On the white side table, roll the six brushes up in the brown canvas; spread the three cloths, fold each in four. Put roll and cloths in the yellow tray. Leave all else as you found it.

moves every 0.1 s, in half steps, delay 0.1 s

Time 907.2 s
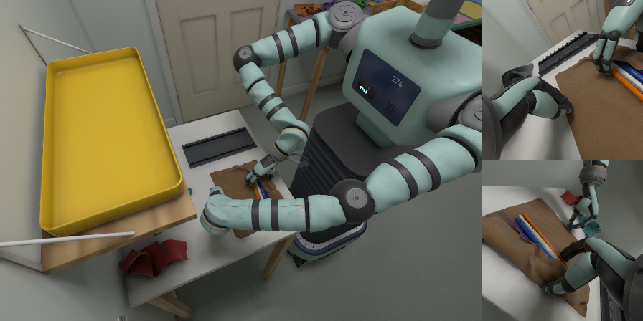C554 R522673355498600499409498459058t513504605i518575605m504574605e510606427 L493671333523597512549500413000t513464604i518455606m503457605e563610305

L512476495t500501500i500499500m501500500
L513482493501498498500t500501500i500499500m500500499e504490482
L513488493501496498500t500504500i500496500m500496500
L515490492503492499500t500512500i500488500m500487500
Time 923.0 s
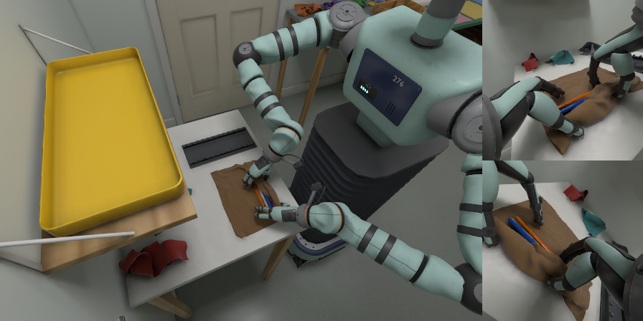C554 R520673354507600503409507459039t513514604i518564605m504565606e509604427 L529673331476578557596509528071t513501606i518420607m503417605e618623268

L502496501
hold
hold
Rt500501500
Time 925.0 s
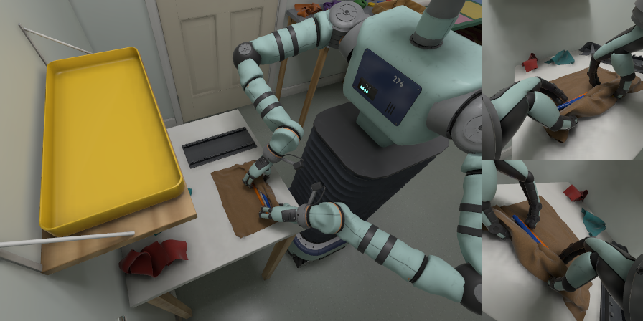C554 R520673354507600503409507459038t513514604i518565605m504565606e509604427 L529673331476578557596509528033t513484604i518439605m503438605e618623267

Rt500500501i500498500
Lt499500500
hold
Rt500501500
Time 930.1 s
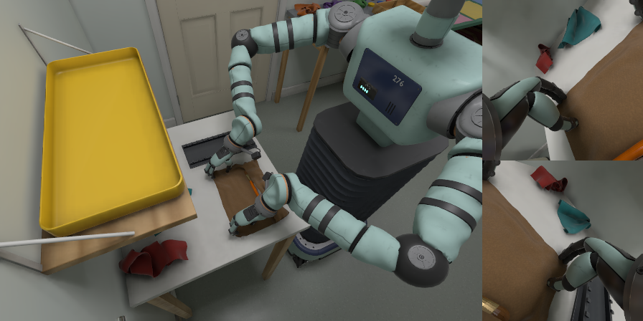C554 R488674363500600500409500459039t513514605i518566605m504565605e507602443 L508674316500600500591500541041t513487604i518434606m503434605e584612277

R507502504i500495500m500495500 L505500503t500495500i500506500m500505500
R505504503t500505500i500495500m500495500 L507500504t500496500i500506500m500505500
R505504503i500495500 Lt500496500i500506500m500505500
R507502504t500505500i500495500m500496500 L506500501t500496500i500506500m500505500
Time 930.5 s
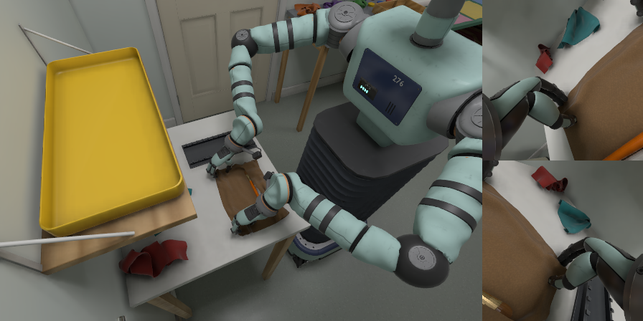C554 R489674364500600500409500459029t512518605i518560605m504559605e507602443 L509674316500600500591500540028t513482605i518441606m503441605e585613277

R505502503t501505500i500495500m500496500 L506502501t500496500i500506500m500505500
R505502503t500505500i500495500m500496500 L505502503t500496500i500506500m500505500
R507502504t500505500i500495500m500496500 L507502504t500495500i500506500m500505500
Rt500505500i500495500m500496500 L507502504t500495500i500506500m500505500
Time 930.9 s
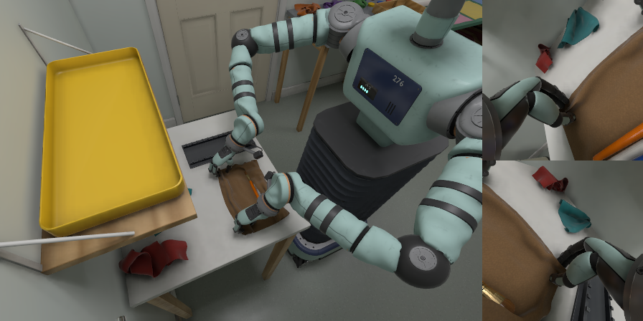C554 R490674364500600500409500459019t513522605i518554605m504554605e507602443 L509674317500600500591500540018t513477605i517447606m503447605e585613277

R505502503t500505500i500495500m500496500 L507502504t500495500i500506500m500505500
R505502503t500506500i500495500m500496500 L506502501t500495500i500506500m500505500
R505504503t500506500i500495500m500495500 L506502501t500495500i500506500m500505500
R505504503t500506499i500495500m500495500 L508502502t500495500i500506499m500505500
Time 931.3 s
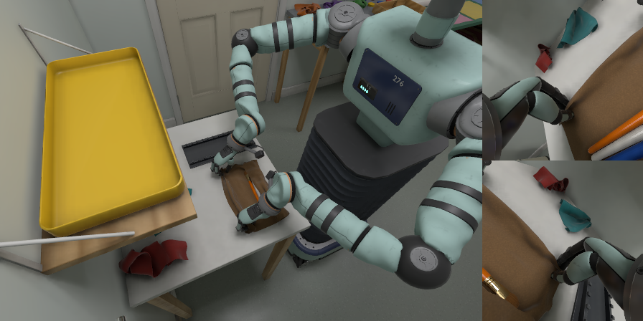C554 R491674364500600500409500459009t512527605i518549605m504549605e507602444 L510674317500600500591500540006t513472605i517454606m503453605e586613277

R505504503t501507499i500495500m500495500 Lt500495500i500507498m500505500
R504504504t501507500i500495500m500495500 L505502503t500495500m500505500
Ri500495499m500495500 Lt500494500m500505500
R504504502t500506500i500494498m500495500 Lt500494498i499504498m500502499
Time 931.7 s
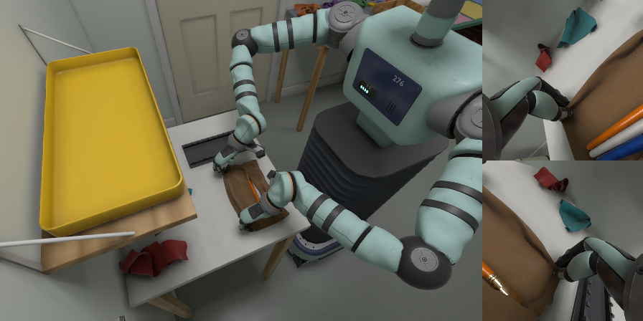C554 R491674365500600500409500459000t513533605i518544606m504544606e507602444 L511674318500600500591500540000t513468605i518457606m503458606e586613277

R504504502t500502499m500494499 Lt501488496i499510497m500504498
Rt501509497m500498498 Lt501481493i498515494m501506497
Rt501516494i498491496m500496497 L503502499t502481492m501506497
R502502501t502522492i498487495m500495497
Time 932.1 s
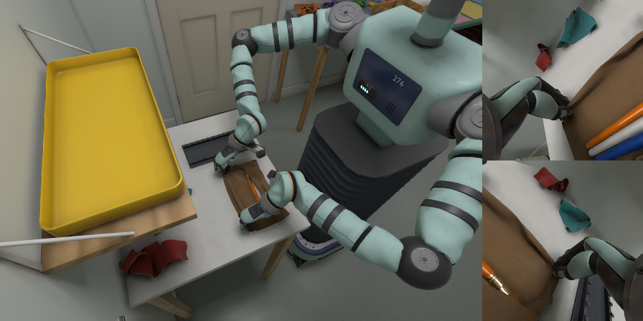C554 R491674365500600500409500459000t513533606i518543606m503542606e507602444 L511674318500600500591500540000t513467605i519457606m504460605e586613277

Rt502521492 Lt501480492i497515494m500506497
Rm501494497
Rt502521492
hold
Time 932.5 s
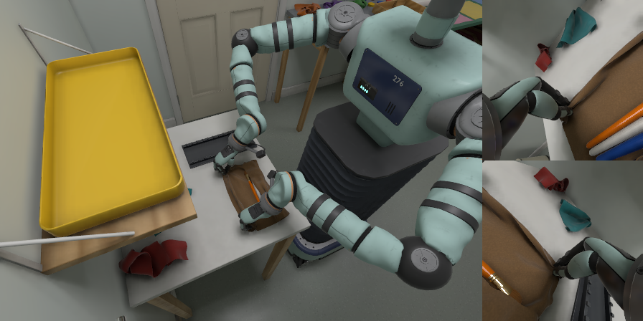C554 R491674365500600500409500459000t512533606i517542606m503542605e507602444 L511674318500600500591500540000t513468605i519458606m503461605e586613276

hold
R504498502 L504498502499500502500
R505494503499500502500 L506494501
R505490503498500504500 L508488502498500504500
R506484505497500505500 L511482505497500505500
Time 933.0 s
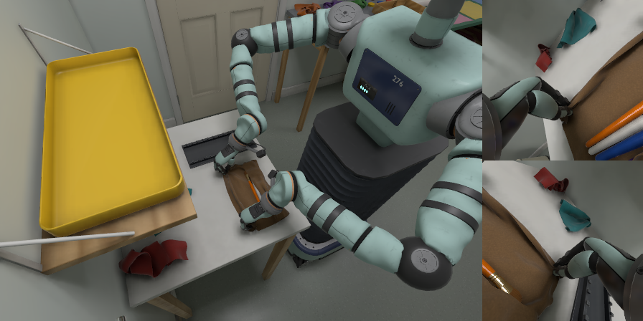C554 R492673365500600500409500459000t512533606i518542606m504542605e507602444 L512674318499600500591501540000t513468605i519458605m503462605e586613276

R509478504497500505500 L513480506497500505500
R509478504497500505500 L513478504497500505500
R509480504497500505500 L512478504497500505500
R511480505497500505500 L513480504497498505500
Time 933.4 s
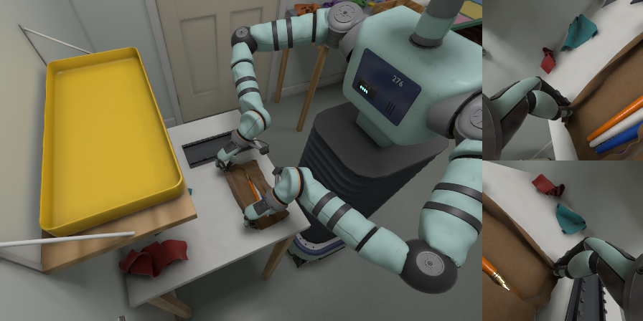C554 R493670366496600498409495459000t512533606i518542606m504542605e507601446 L514670318495600498591505540000t513468605i519458605m503462605e588613275

R513478506496502507500 L515480505497500505500
R516478508496500507500 L514478507496500507500
R518478509496500507500 L516478508496500507500
R518480509496500507500 L519480507496500507500
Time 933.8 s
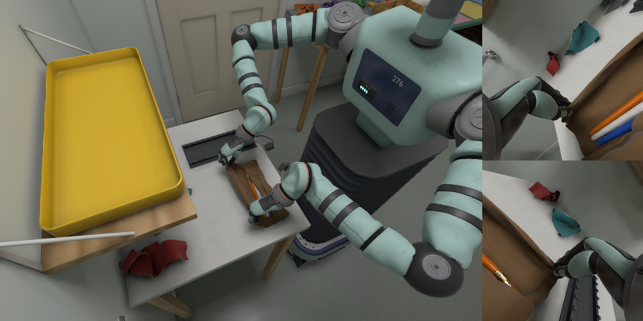C554 R495665367491599495409490459000t512533606i518542606m504542605e507600448 L516665319491599495591511540000t513468605i519458605m503462605e589612274

R519484507496500507500 L519484507496500507500
R519484507498500508500 L518484509496500507500
R520486510498500508500e499498502 L520486510496500507500e504500497
R524488510496500507500 L523488512497500505500
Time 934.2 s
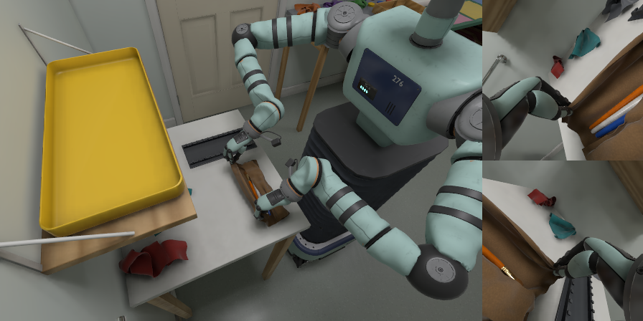C554 R499662368485599493410484460000t512533606i518542606m504542605e508601450 L520662321485599493590517540000t513468605i519458605m503462605e591613273

R526488511496500507500 L526488511496500507500
R525488512497500505500 L524488510496500507500
R523490512497500505500 L523492512496500507500
R522494509498500508500 L523494512496500507500
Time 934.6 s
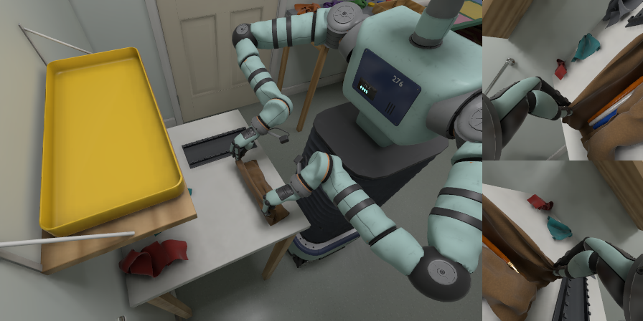C554 R504660371480598490411478460000t512533606i518542606m504542605e508601452 L525660323480597491589522540000t513468605i519458605m503462605e593614272

R522498509498500508500 L524496510497500505500
R524500510496500507500 L522500509497500505500
R524502510496500507500e504514500 L521502511496500507500e505512503
R522504509496500507500 L521504511496500507500e504512504
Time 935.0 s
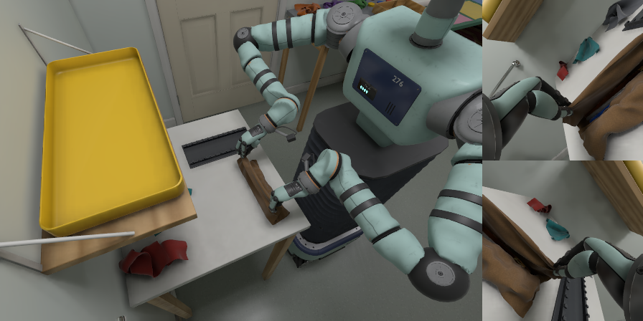C554 R508659373475596488412472461000t512533606i518542606m504542605e509605453 L529659325475596488588528539000t513468605i519458605m503462605e595618273

R521508511497502505500 L522506509496500507500e509516504
R521508511497502505500 L522508509497500505500e511518505
R521508508499500506500 L520508510497500505500e509516504
R519508507497500505500 L518508509497500505500e508514506
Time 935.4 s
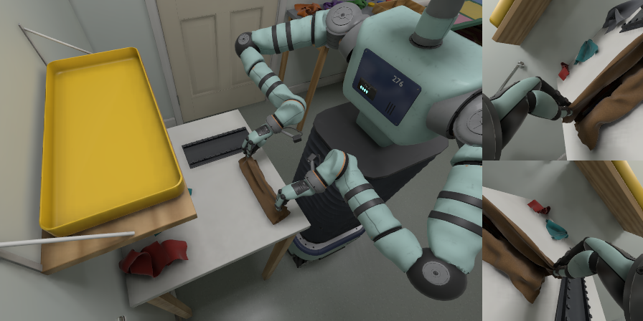C554 R513661375470594486413467462000t512533606i518542606m504542605e511609453 L534661327470594486586533538000t513468605i519458605m503462605e597621274

R516508508497500505500 L519510507497500505500e509514504
R514510507497500505500 L516510508497500505500
R515512505497500505500 L514512507497500505500t502479492
R514514507499500506500 L513514506497500505500
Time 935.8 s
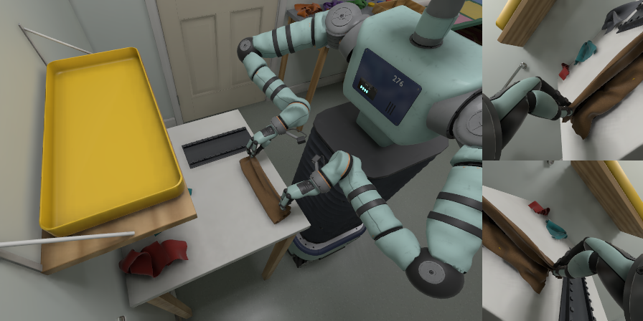C554 R516663376466593484415463463000t512533606i518542605m504542605e512614453 L537664329466593484585538537000t513468605i519458605m503462605e599625275

R513514506497500505500 L513512506497500505500
R512512504497500505500 L513512504498500504500
R510510503 L510510503498500504500
R507508504499500502500 L505508503
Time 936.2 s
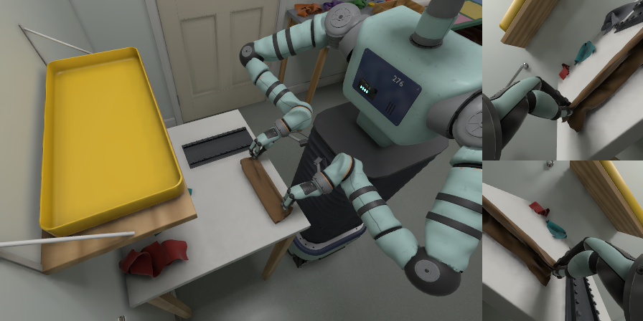C554 R518667377462591483417459463000t512533606i518542605m504542605e515619454 L540667330463591483583541537000t513468605i519458605m503462605e601628276

L504504502
R504498502
hold
R502498501
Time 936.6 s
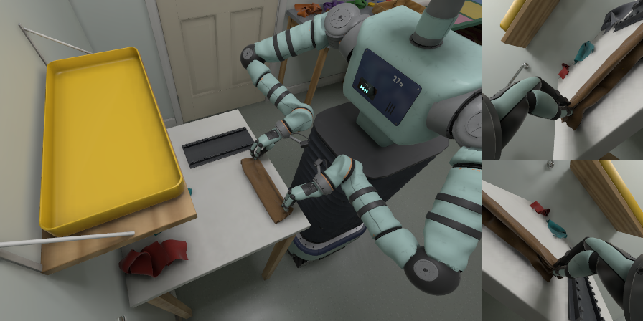C554 R519668377462591483417458463000t512533606i518542605m504542605e515620454 L540668330462591482583542537000t513468605i519458605m503462605e602629277

hold
L504498502
R505498503 L506498501
R507500504501500498500 L508500502503500499500
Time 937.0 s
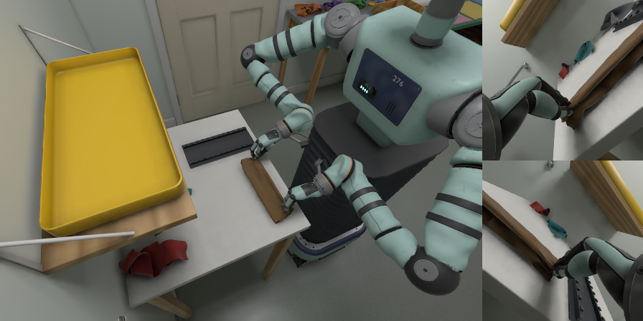C554 R519668377462591483417458463000t512533606i518542605m504542605e515620454 L540668330462591482583542537000t513468605i519458605m503462605e602629277

R509500504503500495500 L510500503504500496500
R511500505503500495500 L512500504503500495500
R511502505503500495500e496494498 L512502504501500494500
R507504504504500493500 L509502504504500493500
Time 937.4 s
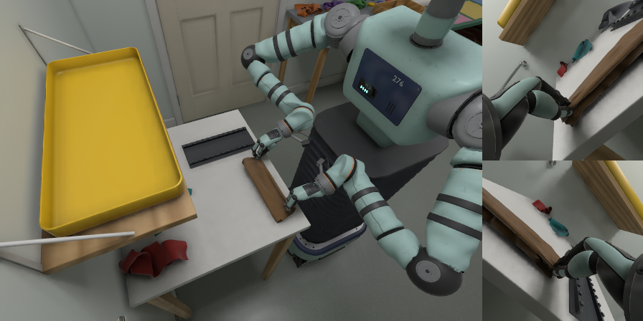C554 R521669378465592484416461463000t512533606i518542605m504542605e516620454 L542669331465592484584539537000t513468605i519458605m503462605e603629276

R505502503504500493500 L505502503504500493500
R505502503504500493500 L505502503504500493500e493494496
R505502503504500493500 L504502502504500493500e493492496
R504502502504500491500 L502502501504500491500e495494497
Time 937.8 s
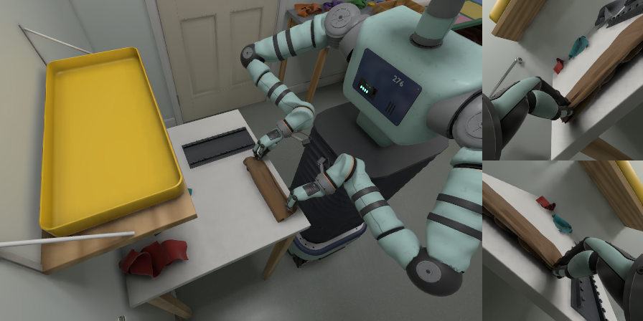C554 R522671379470595487414467462000t512534606i518542605m504542605e515619454 L544671331470594487586533538000t513468605i519458605m503462605e603629276

R502504501505500489500 L504504500505498489500e495494497
R502504501505500489500 L504504500504500488500
R502504501504500488500 L502504501504500488500
R502504501504500488500 L502504501505500489500
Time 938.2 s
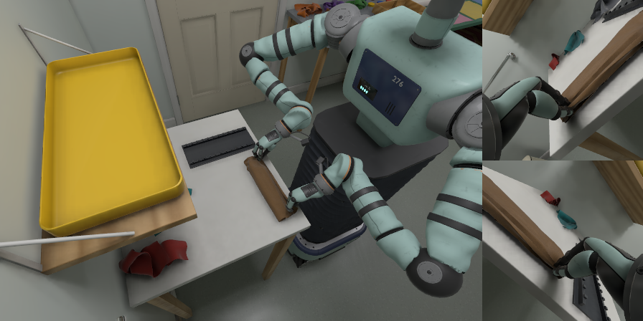C554 R523672379478597490411476461000t512534606i518542605m504542605e514618454 L544672331478597490589524539000t513468605i519458605m503462605e602628276

R502502501505500489500m500494497 L502502501505500489500
R500500500504500491500 L500500500504500491500
R498500499504500493500 L498500499504500493500
R497500501504500493500e493482496 L496500498504500493500
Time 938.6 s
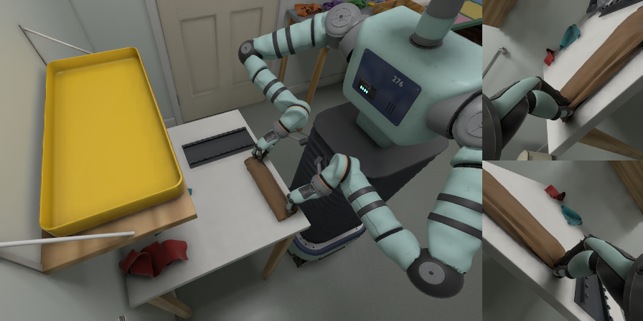C554 R523673379485599493410484460000t512534606i518542606m503542605e513616454 L544673331485599493590516540000t513468605i519458605m503462605e601626275

R496498500504500493500 L496498498503500495500
R496498498503500495500 L496498498503500495500
R498500499 L496500498
R498498499501500498500 L498500499501500498500
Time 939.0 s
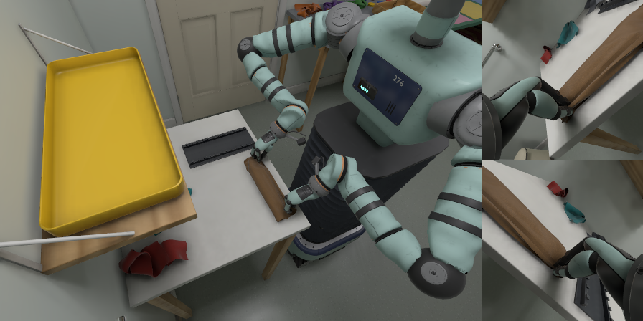C554 R522673379490599495409489460000t512534606i518542605m503542605e512613453 L543673331490599496591511541000t513468605i519458605m503462605e600625275

hold
hold
R500498500504500491500 L502498501503500490500
R500498500509500482500t502518494i499490496m501496498 L500498500507500481500t502483493i498511495m501502498
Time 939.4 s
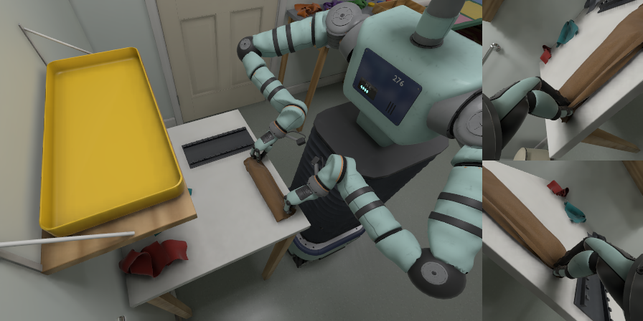C554 R522673379492600496409491460000t512534606i518542606m503542605e512612453 L543673331491600496591509541000t513468605i519458605m503462605e600624274

R499498502510500476500t501507497i500499499m500502499 L500498500512500477500t501492497i499502499m500495500
R501498503512500472500t501497499i500508501m500507500 L503496499512500470500t500502499i499494500m500490500
R504496502512500472500t501494499i500508500m500508500 L504496502512500472500t500505500i499491501m500489501e481474493
R504494502512498477500t501501499i500503500m500501500 L504496502512500477500t500501500i499497499m501495501
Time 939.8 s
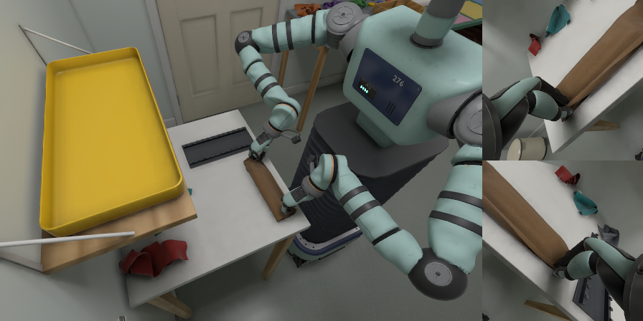C554 R522673379510599504409511460000t512532605i518544606m503545605e510608453 L544673331511599504591488541000t513467604i518455606m503455605e597621274

R504494502509500482500t500497499i500507497m500503500 L504494502509500482500t500505500i500493499m501493501
R504494500505500485500t500493500i500511498m500507500 L504494502507500486500t500509500i500488498m501488500
R506494501504500487500t500486500i500514500m500514500 L505494503506500487500t500513500i500486500m501482500
R505492503505500489500e495484493 L505494503504500488500i500491501m500483499
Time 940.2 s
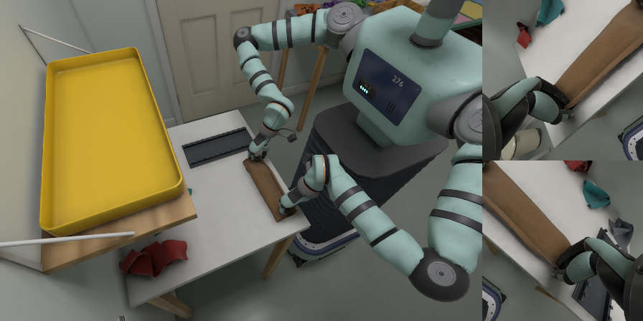C554 R523673380524597510412526460012t513527604i518553604m503552605e509604452 L545672332524597511588474539016t513474605i518445604m504446605e595617273

R505492503504500491500 L505496503503500490500m500487500
R505494503504500493500t500497500 L505498503504500493500m500491500
R507496504503500495500 L508498502503500495500m500495501
R507496504 L510498503i500501500
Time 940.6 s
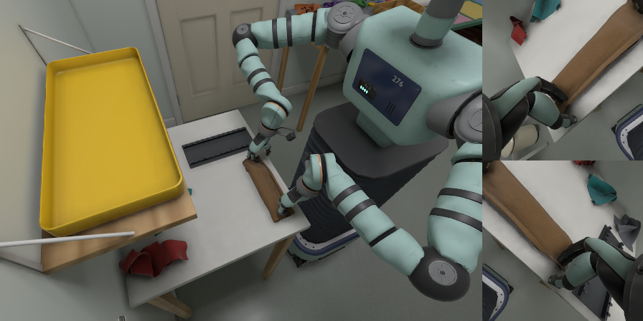C554 R525672380530594513414533461030t513518604i518561605m503561605e508601451 L546671332530595513586467539034t513482605i518438606m504434604e593615272

R509496504 L509500504501500498500m499499501
R512496504 L511500505m499501501
R512498504 L513500504m499502501
R511498505 L513500504m500503501
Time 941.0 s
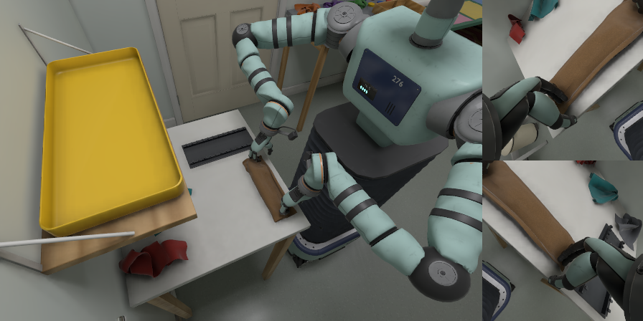C554 R526671381531594514414534461031t513517605i518561605m503561605e508601452 L548671333531594514586466539034t512483605i518439606m503433605e594615272

R513498506 L513498506m500504501
R514498507 L514498507m500504501
R514498507 L514500507m500503500
R513498504 L513498504499500502500m500502500
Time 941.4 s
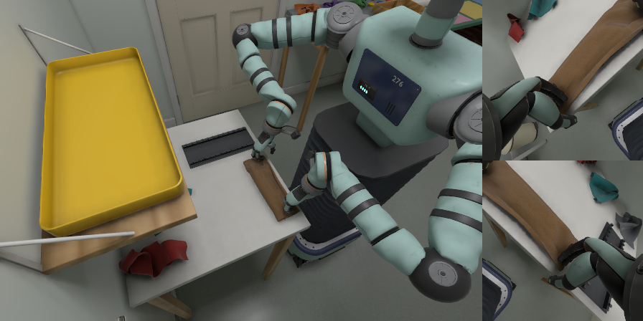C554 R529672382531594514414534461031t513517605i518561605m503561605e508602452 L550672334531594514586466539032t512483605i518439606m503438606e594616272

R513498504 L513498504m500502500
R514498507 L514498507m500501500
R514498507 L516498508
R514498507 L514498507
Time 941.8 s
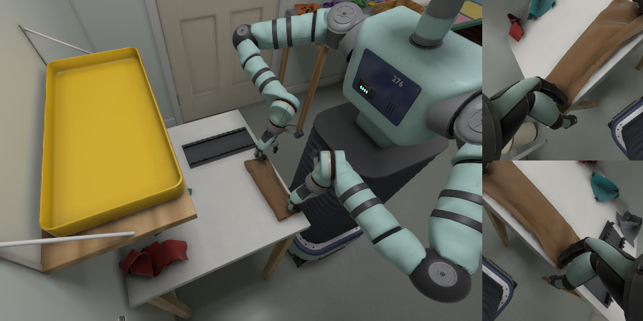C554 R532672383531594514414534461031t513517605i518561605m503561605e508602452 L553672335530594513586467539031t512483605i518439606m503440606e595616272

R517498506 L514498507
R515498505 L514498507
R513498506 L513498506
R513498506m500499500 L513498504t500499500
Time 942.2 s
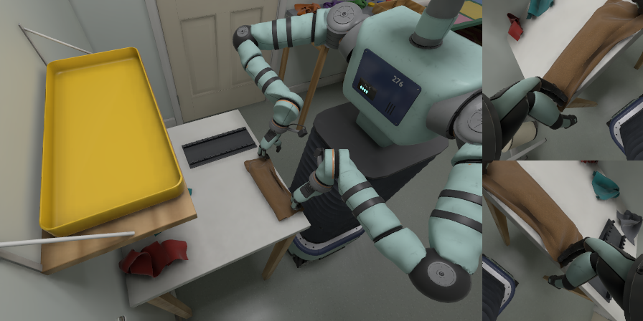C554 R534672385531594514414534462031t513517605i518561605m503561605e508603452 L556672337530594513586467539031t512483605i518439606m503440606e595617272

R511494505499500502500 L512494504
R510486503498500504500 L509488504499500502500
R510480503498500504500 L509480504498500504500
R509476504497500505500 L509476504497500505500
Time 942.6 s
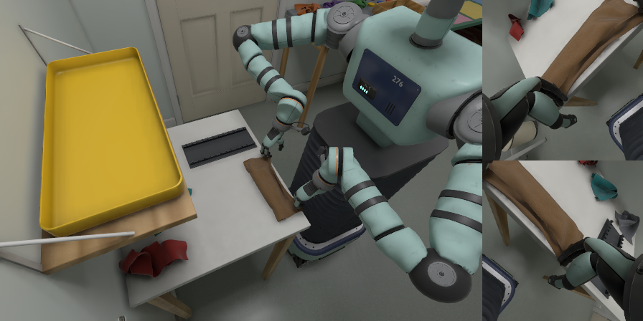C554 R536670385529595513414532461030t513517605i518561605m503560605e508603452 L558670337529595513586468539030t513482605i518439606m503440606e595617272

R507476504 L507476504497500505500
R505482503498500504500 L505480503498500504500
R504488502
hold
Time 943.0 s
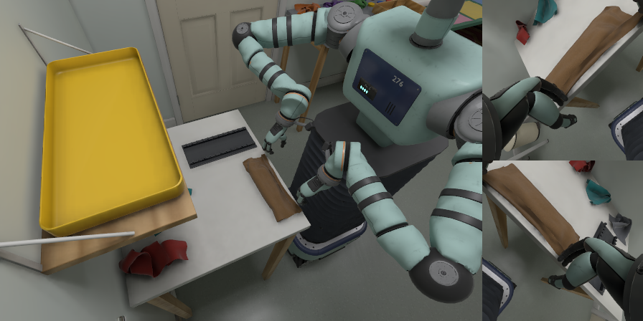C554 R537666386526596511413528461030t513517605i518561605m503560605e508601452 L559666338526596512587472539030t513482605i518439606m503440606e594614272

hold
L502496501
R501498498t500497500i500503500m500504500 L500496500t500502500i500498500m500498500
R497496492495500502500t500493500i500507500m500508500 L493494501504500506500t500508500i500493500m500492500
R491494487487502503500 L486494502505500512500i500493500
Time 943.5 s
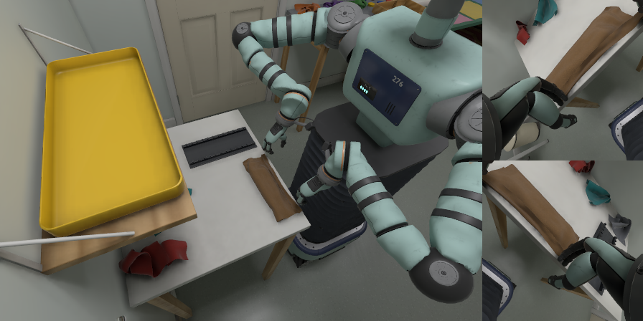C554 R537666385526596511413528460033t513516605i518562605m503562605e508600452 L558666338525596512588472539032t512483605i518438606m503439606e594614272

R487492480482502504500 L479494501507498517500
R486492475479502507500 L473492500510498521500
R483492471476502508500 L470490501513500522500
R481492471472502506500 L469492500513498524500
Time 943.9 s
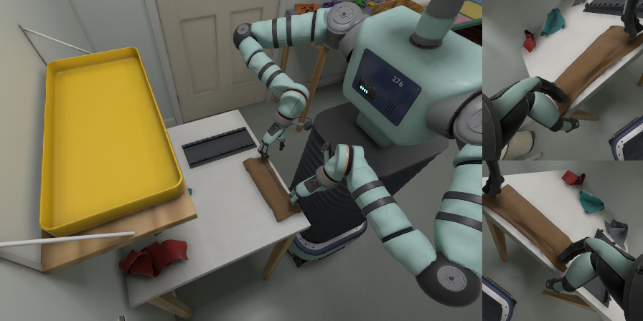C554 R534665380522597497411519458044t513511605i518568605m503568605e509602455 L553665338513597519590481538045t512489605i518432606m503432606e598616271

R482492469471502508500 L466492501513498527500
R481492466471502508500 L465492503514498530500
R483494467470502507500 L465494503513498529500
R483494467469502509500 L467494504513498527500
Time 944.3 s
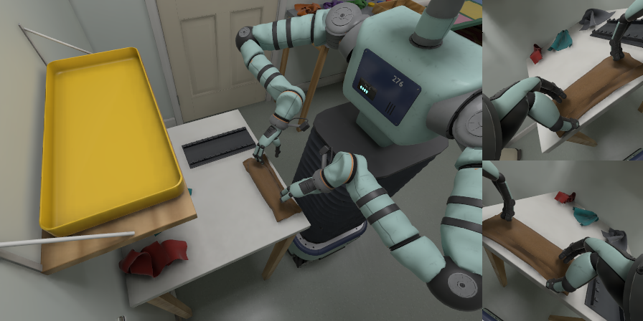C554 R529664372517596476410505457045t513511605i518568605m503568605e511607458 L544664339493596529592495538045t512490605i518432606m503432606e604619269

R485496468471500508500 L470494505513498527500
R487496471473500509500 L473496505512498526500
R492496476476502508500e510522503 L477498506509498522500
R496498478481502506500 L480498508508500520500
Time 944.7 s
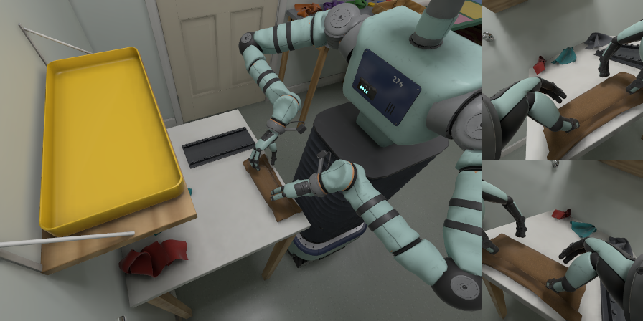C554 R525663364511590457410491458045t513511605i518568605m503568605e514612461 L536663340475590537591509540045t512490605i518432606m503432606e609623270

R496500480483500507500 L485500508507500517500
R500500482485500508500 L488500510505500516500
R501504485486500506500 L489504513504500515500
R503506486486498506500 L490506511504502515500
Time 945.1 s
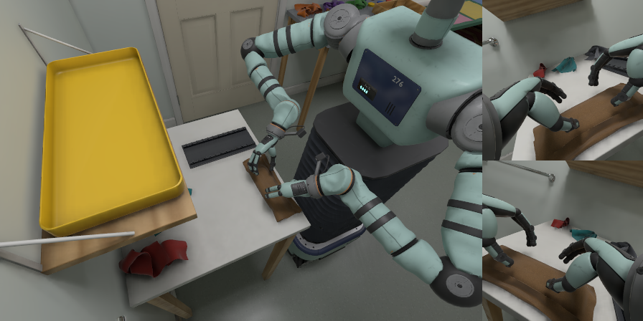C554 R524663360506584446410481460045t513511605i518568605m503568605e515617461 L532663342464584541590519540045t512490605i518432606m503432606e611627271

R502508487487498507500 L490508511503502513500
R503508490490498506500 L493508510501502512500
R502508492493498505500 L496508507502502510500
R503508495 L498508504e500504504
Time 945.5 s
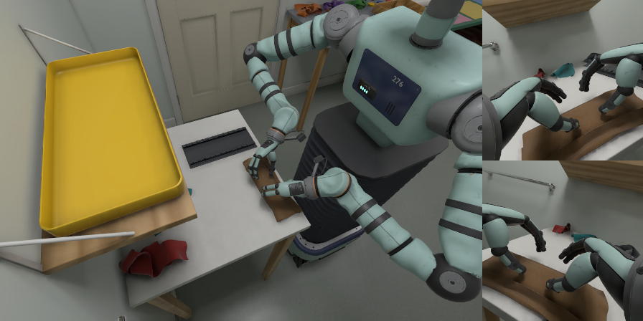C554 R524666357504580440412474460045t513511605i518568605m503568605e518622461 L530666344457580543588526539045t512490605i518432606m503432606e613631274

R503506499497500501500 L500506504501500503500e496500503
R502504501 L501504503
R504504502 L504504502
R505504503 L505504503
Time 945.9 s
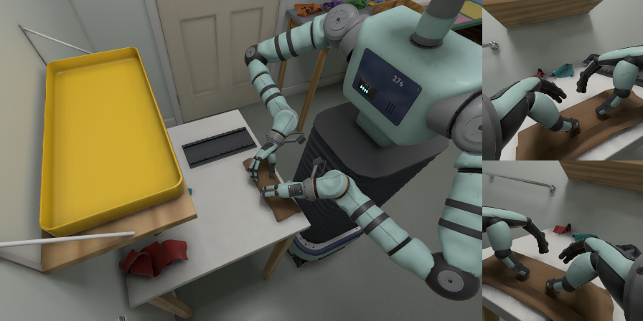C554 R524668356503579438412473461045t513511605i518568605m503568605e519623461 L530667344456579543588528539045t512490605i518432606m503432606e613632275

R505504503 L505502503
R505502503 L505502503
R505500503499500502500 L507502504499500502500
R507500504498500504500 L508500502
